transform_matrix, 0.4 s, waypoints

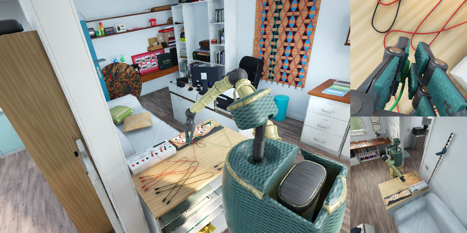R 738 -218 988, -15 37 -92, 92 38 0, 11. Base. Camera -257 654 1954, 69 -54 -48, -66 -74 -13
matrix: -0.353 0.923 -0.152 0.738 0.847 0.384 0.368 -0.218 0.399 0.001 -0.917 0.988; gripper: 0.011
base: 0.000 0.000 0.000

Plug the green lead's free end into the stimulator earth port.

matrix: -0.569 0.822 -0.006 0.850 0.822 0.569 0.007 -0.181 0.009 -0.001 -1.000 0.996; gripper: 0.000
